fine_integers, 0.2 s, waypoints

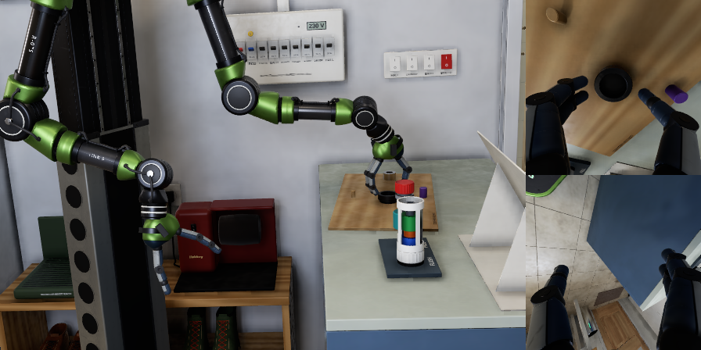R 296 -145 878, 47 28 -83, 42 76 50, 126, tips 0 -75 146, 12 74 147, -12 74 147. L 500 490 931, 0 0 -100, 64 77 0, 71, tips 0 45 145, 12 -43 146, -12 -43 146. Base. Camera 1343 -1286 1500, -57 78 -26, 82 57 -5
29608,-14491,87801,7702,25713,5977,12610,0,-7488,14558,1152,7368,14672,-1152,7369,14672,50024,49026,93067,10615,29555,-75,7088,0,4470,14494,1151,-4318,14641,-1151,-4339,14646,0,0,0

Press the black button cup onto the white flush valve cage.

29611,-14484,87800,7700,25711,5977,12610,0,-7483,14560,1152,7361,14675,-1151,7361,14675,49974,49039,91142,10618,29548,-45,7104,0,4508,14491,1151,-4351,14642,-1152,-4372,14647,-4,-5,1
